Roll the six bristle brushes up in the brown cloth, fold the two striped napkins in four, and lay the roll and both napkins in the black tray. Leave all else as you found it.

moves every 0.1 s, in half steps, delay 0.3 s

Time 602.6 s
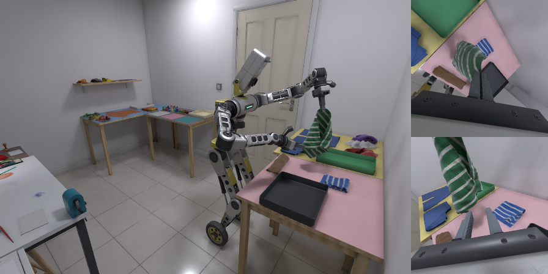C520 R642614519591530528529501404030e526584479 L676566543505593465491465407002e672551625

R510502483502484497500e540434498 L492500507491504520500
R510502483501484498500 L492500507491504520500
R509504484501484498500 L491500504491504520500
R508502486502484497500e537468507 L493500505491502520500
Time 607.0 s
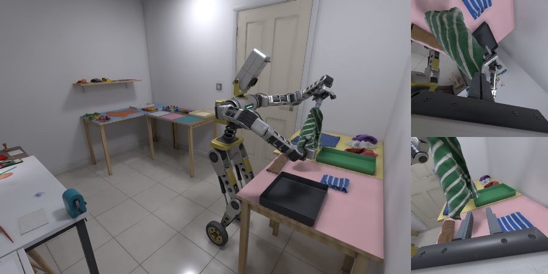C520 R649615507573521566567500426030e551562481 L670565547455571445507442419002e674565635

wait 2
R518506521501500498500
R534514542503502495503
R539518549503502495500
R538516547505502496500
R539516549506502494500
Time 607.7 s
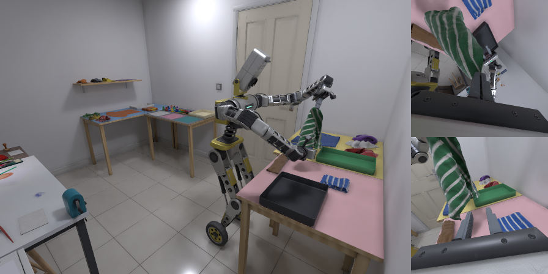C520 R652616510573520566567500426030e554565482 L670565547456571445507442419002e674565635

R539516549506502494500
R537516548505504496500
R535514545503504495503
R522510526
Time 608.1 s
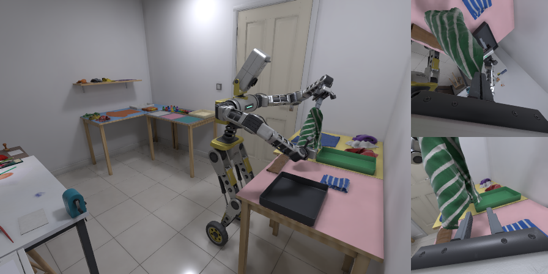C520 R660620521574514565566500425033e561572485 L670565547456571445507442419002e674565635

R507504508
hold
hold
hold
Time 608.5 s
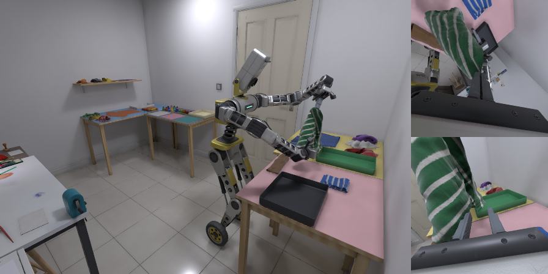C520 R666623529576511564564500424036e565576488 L670565547455571445507442419002e674565635

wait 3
R513502510
R526504519
R531504527
R529504526
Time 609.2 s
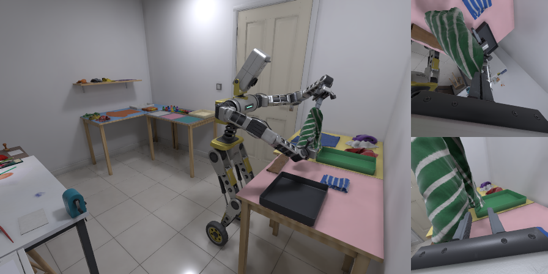C520 R666623529576511564564500423036e566577488 L670565547455571445507442419002e674565635

R530502524
R528502523
R517502514
hold
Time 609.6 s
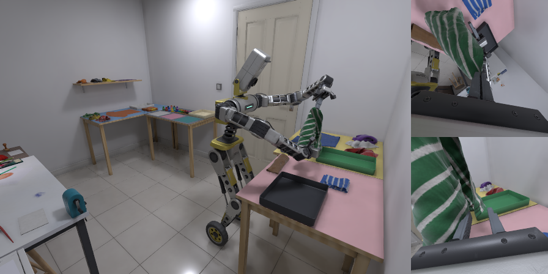C520 R673624534576511564565500424036e572579493 L670565547456571445507442419002e674565635

hold
hold
hold
hold
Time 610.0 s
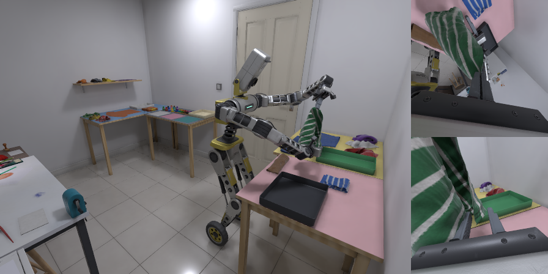C520 R676624537576511564564500424036e574579494 L670565547456571445507442419002e674565635

hold
hold
hold
hold
R500500500500500500492
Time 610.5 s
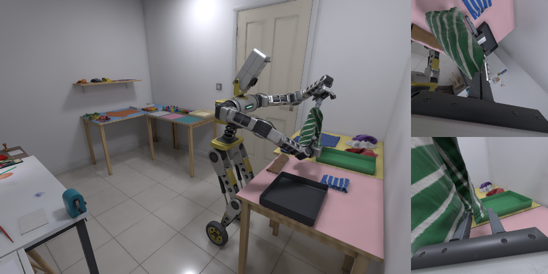C520 R676624537576511564564500424036e574579494 L670565547455571445507442419002e674565635

hold
hold
hold
R500500500500500500493
hold
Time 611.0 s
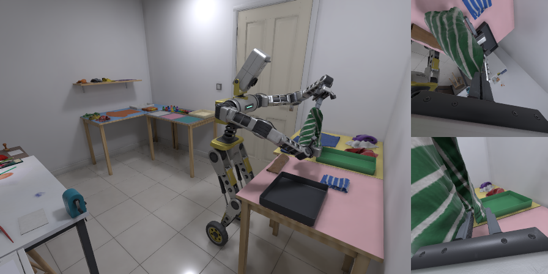C520 R676624537576511564564500424028e574579494 L670565547455571445507442419002e674565635

R500500500500500500493
hold
R500500500500500500493
R500500500500500500493
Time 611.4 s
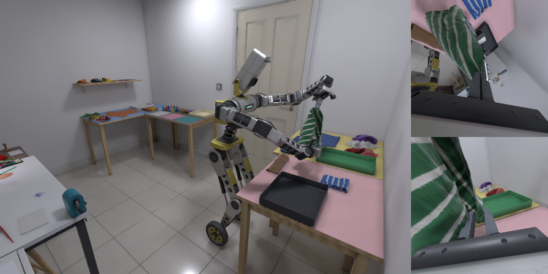C520 R676624537576511564564500423014e574579494 L670565547455571445507442419002e674565635

R500500500500500500495
hold
hold
hold
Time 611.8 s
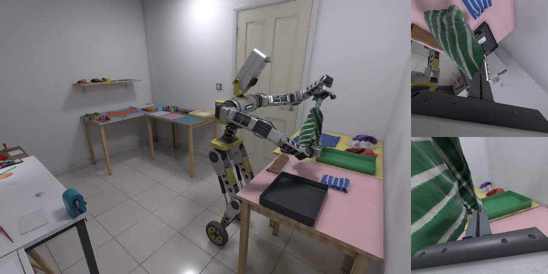C520 R676624537576511564564500424002e574579494 L670565547455571445507442419002e674565635

hold
hold
hold
hold
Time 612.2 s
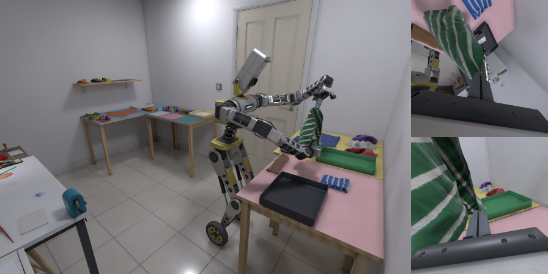C520 R676624537576511564564500424002e574579494 L670565547455571445507442419002e674565635

hold
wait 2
R493496496499506502500 L501496507498508495500
R486492492498512503500 L502494513497516489500
R483488490498514503500 L502494513496518486500
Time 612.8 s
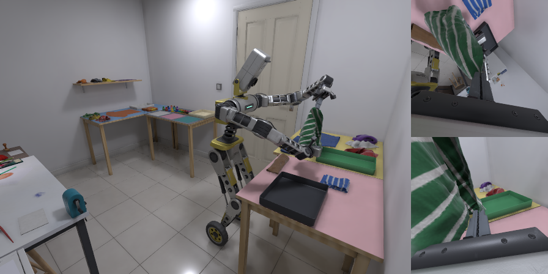C520 R676624537576511564564500424002e574579494 L670565547455571445507442419002e674565635

R483488493498514503500 L504494514494518485500
R483488493497514505500 L504496514494518485500e500488504
R483488493499514506500 L504496514496518486500
R483488493500514504500 L503496515496518486500
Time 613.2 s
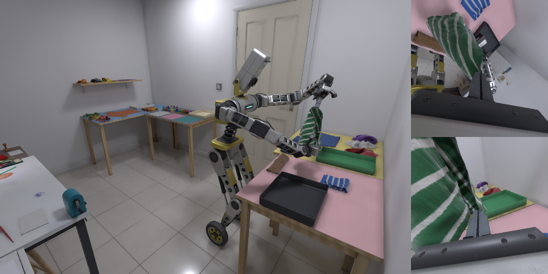C520 R673622535581513557558500418002e567578489 L670564549455573449493440420002e674564634

R485488494498514503500 L504498514496518486500
R484488496498514503500 L502498513496518486500
R484488496497514505500 L502498513496518486500
R483488497497512505500 L502500513494518485500
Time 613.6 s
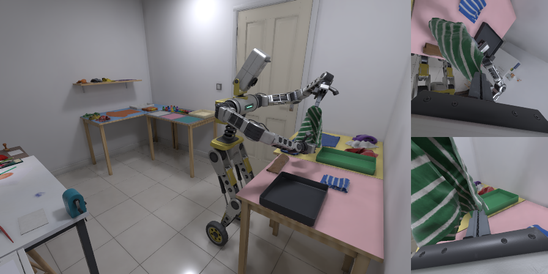C520 R669619533586517548548501412002e558582485 L671564553457576452476439425002e674562635

R483488493498514503500 L502500513494518485500
R483488493498514503500 L504500514497518485500
R484488488498516503500e472566525 L504500514497518485500
R487486490498516503500e479554525 L503500511496518486500
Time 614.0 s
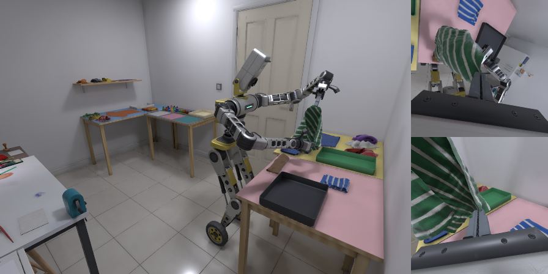C520 R666616533590522539540501408002e549597487 L672563555459579455459440431002e674561636

R486486492497514505500e486536520 L502500513496518486500
R486486492493508508500 L502500513494518485500
R485488494489500512500 L503502511494518485500
R485486494486496513500 L503504511496518486500
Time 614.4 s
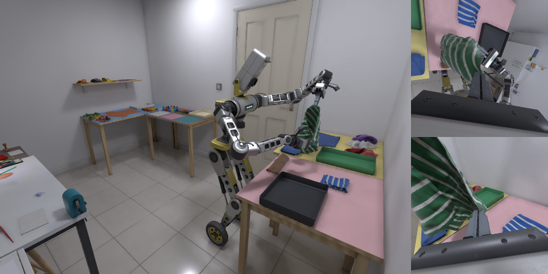C520 R662614531593525528529500404002e543608491 L672563558462582458444443440002e674561636

R484486496486496513500 L503504511496518486500
R484488496486496513500 L502504513496518486500
R484488496488496514500 L500506512496518486500
R486488497488496514500 L501506510496518486500
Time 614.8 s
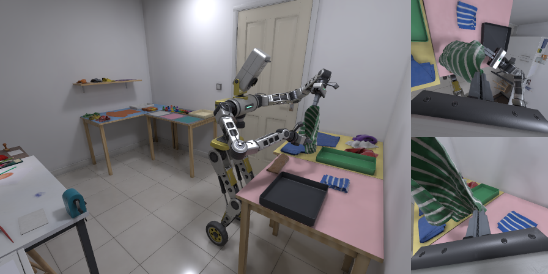C520 R659611529590535525529494404002e544602488 L673564561465585460430448451002e674561637

R486486497486496513500 L501506510496518486500e498492515
R486486497486496513500 L501506510494518485500e498486520
R484488496486496513500 L501506510494518485500e498492520
R486488497488496514500 L501508510496518486500
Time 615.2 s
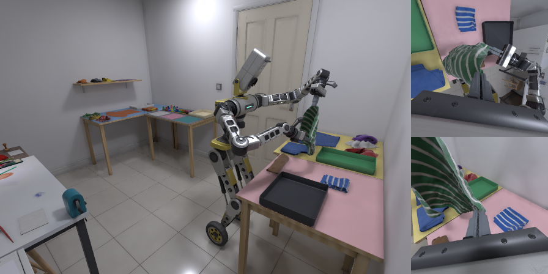C520 R655608528585547524532488406002e545595484 L673565563469587462419455463002e674561639

R486488497488496514500 L501510510496518486500
R488488498486496513500 L502510508494518485500
R485488498486496513500 L502510508495518484500
R485488498486496513500 L501512510497518485500
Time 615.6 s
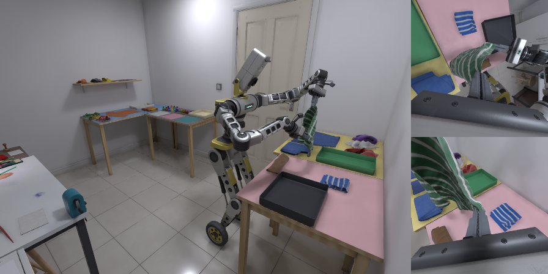C520 R652605528579557521537482409002e546588483 L673567565473589463410463476002e674560643

R488488498486496513500 L500512509496518486500
R488490498486496513500 L501512507496518486500
R485490498487496515500 L502512508494518485500
R485488498487494515500 L500514509494520485500
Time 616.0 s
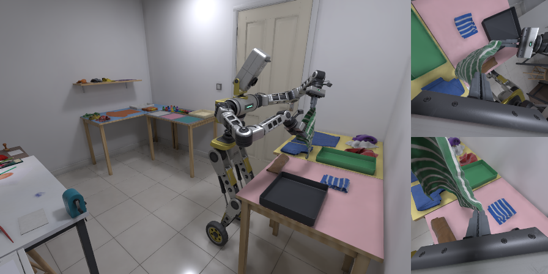C520 R649602527573567517542476412002e549582482 L674569567479591464404474490002e673562645

R487488499486494513500 L500514509497520485500
R487488499486496513500 L502514508497518485500
R487488499486496513500 L501516507494518485500
R487490499485496514500 L500518509494520485500
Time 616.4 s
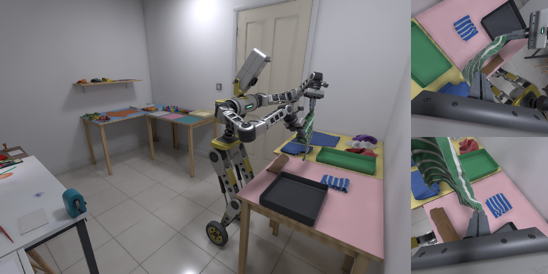C520 R646600527564576512548472417002e552576482 L674572569483591463401484505002e673563648

R487490499485496514500 L500518509495520484500
R487488499486496513500 L499516506494520485500
R486490501486496513500 L497518505496518486500
R487490502485496514500 L498518503495518484500
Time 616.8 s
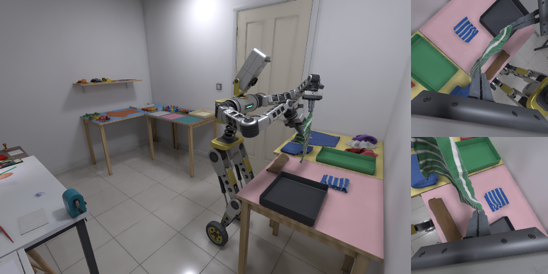C520 R643598527556583505553469421002e556571483 L674576571489592462402496520002e672565652

R489488503485496514500 L498518503495520484500
R490490501485496514500 L499518506494520485500
R487490502486494513500 L497518505496520486500
R487490502486494513500 L498520503496518486500
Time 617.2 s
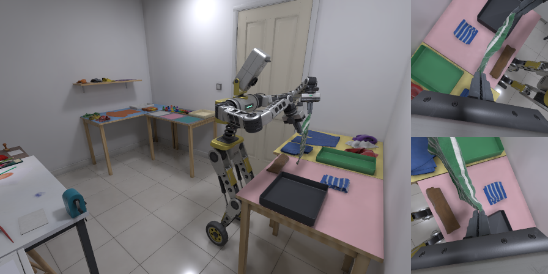C520 R640595527547588497559466427002e561565485 L674580572494591460406509534002e671568656

R487490502487496515500 L498520503495518484500
R489490503485496514500 L497520505495520484500
R489490503486496513500 L497520505494520485500
R489490503486496513500 L496522503494518485500
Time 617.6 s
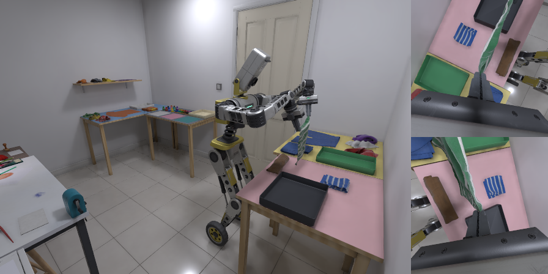C520 R637593527538592489565465433002e565560487 L673584573498590457414520547002e670570660

R489490503486496513500 L496520503496518486500
R494494503 L499512502498512492500
R499498502498498503500
hold
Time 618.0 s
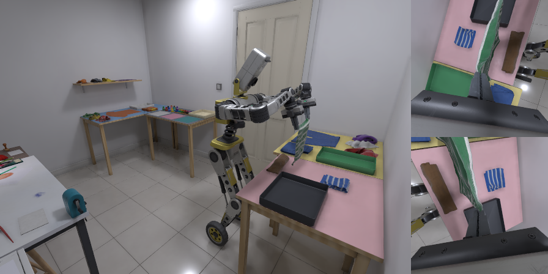C520 R634591528529594480571465439002e569555491 L672589574502589454425532558002e668571665

R500500500500500500500
hold
hold
hold
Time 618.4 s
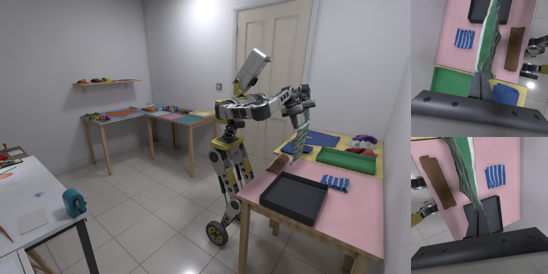C520 R634590528526594478573466440002e569555491 L672590574502588453428534560002e668571665

hold
hold
hold
hold
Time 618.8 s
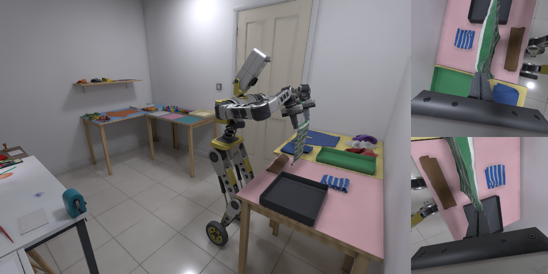C520 R634590528526594478572466440002e569555491 L672590574502588453428534560002e668571665

hold
hold
hold
hold
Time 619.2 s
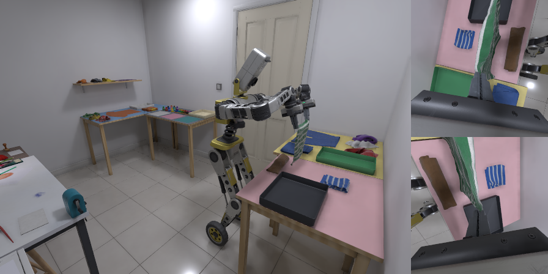C520 R634590528526594478572466440002e569555491 L672590574502588453428534560002e668571665

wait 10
R495514497 L497514501501500498500
R491528495 L493526501502498497500
R490532494 L494530499504498497500
R491528495 L494530499504498497500
R495526497 L497528498504498497500
R497526498 L498526499504500497500
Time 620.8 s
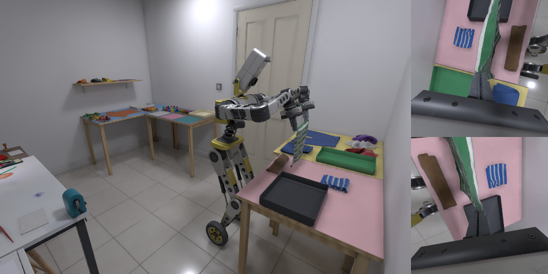C520 R632595527526594478572466440002e568557490 L671594574504589455428534560002e668572666

R502524497 L503524499504500497500
R506520494 L507520495503498495500
R510518490 L512518491503498495500
R515518486 L514518487504498497500
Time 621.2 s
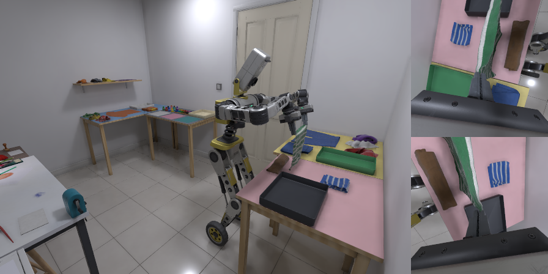C520 R632600527526594478572466440002e567560489 L671600574506590457428534560002e668574666

R518520485 L517520486504498497500
R520520486 L518520485
R520522484 L520522484501500498500
R521526482 L521526482501500498500
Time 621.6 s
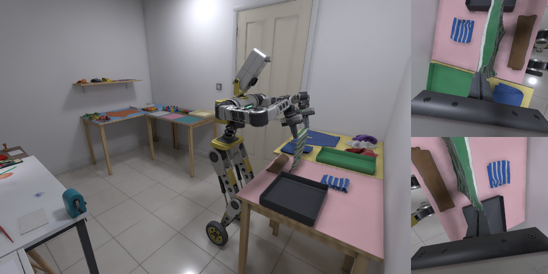C520 R635605524526594478572466440002e567563489 L674604571509591460428534560002e669576662

R522530481 L523530479501498498500
R525530480 L525532480
R526530478 L526530478501500498500
R526532478 L528530479
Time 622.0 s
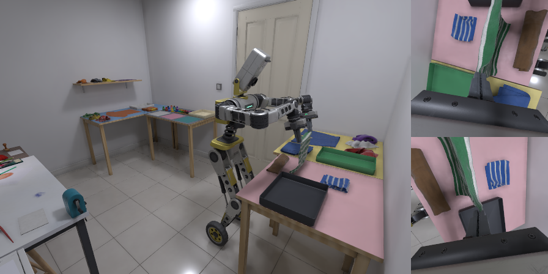C520 R640610520526594478572466440002e568566489 L679610567510591460427534560002e670578658

R525530480 L525530480501500498500
R524526481 L524528481
R522526481 L522524481
R522526481 L522524481
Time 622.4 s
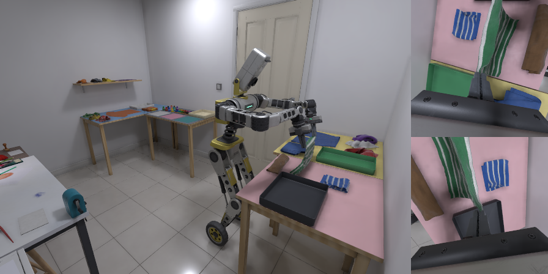C520 R645617515526594478572466440002e569569490 L685617562511592461428534560002e671581654

R522526481 L522526481
R524526481 L524526481
R525524480 L524526481
R525524480 L525526480
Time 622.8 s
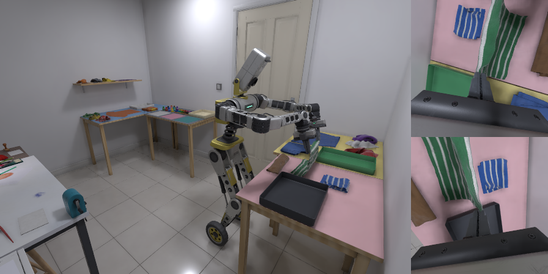C520 R651623511526594478572466440002e571572492 L690623558511592461428534560002e671584649

R523526479 L525526480
R525528480 L526526478
R528528479 L526526478
R527528476 L526528478
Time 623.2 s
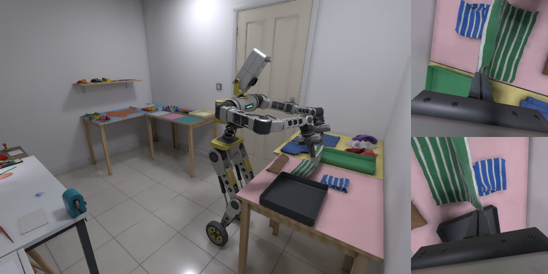C520 R656629507526594478572466440002e574574494 L695629553511592461428534560002e671586644

R527526476 L529528477
R526524478 L526526478
R517516486 L517516486
hold
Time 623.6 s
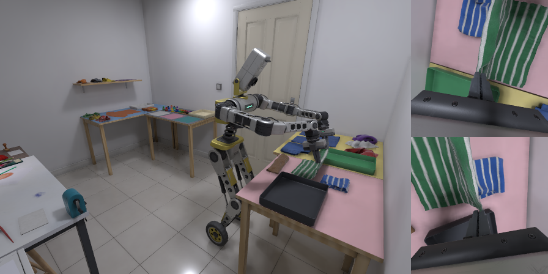C520 R662635502526594478572466440002e578577498 L701635548511592461428534560002e671589638

hold
hold
hold
hold
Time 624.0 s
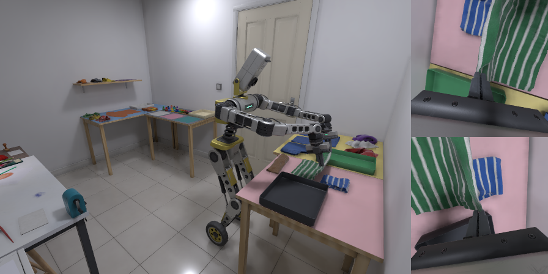C520 R664637500526594478572466440002e579578499 L703637547511591461428534560002e671589635

R488500514 L492500509
R475500525498500499500 L482500520
R472502530 L479502525499502497500
R474504526499502497500 L480504523497502496500
R477506524499502497500 L482504520e499494534
